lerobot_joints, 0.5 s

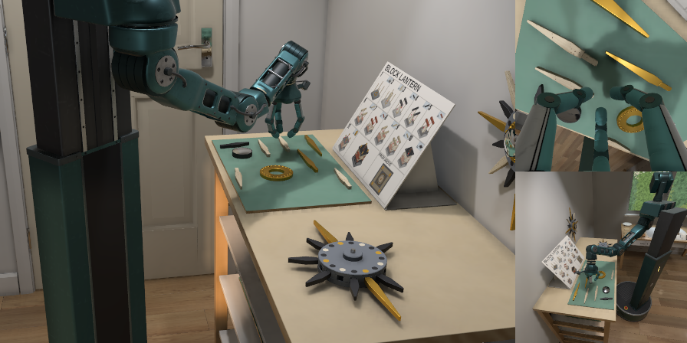R joints -91 55 62 29 -90 137, 18 591 84, 0 -1 -100, 77 -63 1, 29, tips 0 -22 152, 20 11 153, -20 11 152. Torso joints 619. Base. Camera 1055 -975 742, -54 75 -39, 81 59 2
{"j1.pos": -90.8, "j2.pos": 55.0, "j3.pos": 62.3, "j4.pos": 29.2, "j5.pos": -89.6, "j6.pos": 137.3, "grip.pos": 19, "thumb_x.pos": 0.0, "thumb_y.pos": -22.4, "thumb_z.pos": 152.2, "index_x.pos": 19.9, "index_y.pos": 11.5, "index_z.pos": 152.8, "middle_x.pos": -19.6, "middle_y.pos": 11.3, "middle_z.pos": 152.2, "t1.pos": 618.5, "forward.pos": 0.0, "left.pos": 0.0, "turn_left.pos": 0.0}

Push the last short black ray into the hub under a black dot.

{"j1.pos": -90.7, "j2.pos": 55.0, "j3.pos": 62.4, "j4.pos": 29.3, "j5.pos": -89.7, "j6.pos": 137.3, "grip.pos": 19, "thumb_x.pos": 0.0, "thumb_y.pos": -22.3, "thumb_z.pos": 152.1, "index_x.pos": 20.7, "index_y.pos": 11.2, "index_z.pos": 153.2, "middle_x.pos": -18.7, "middle_y.pos": 11.1, "middle_z.pos": 152.3, "t1.pos": 618.6, "forward.pos": 0.0, "left.pos": 0.0, "turn_left.pos": 11.8}
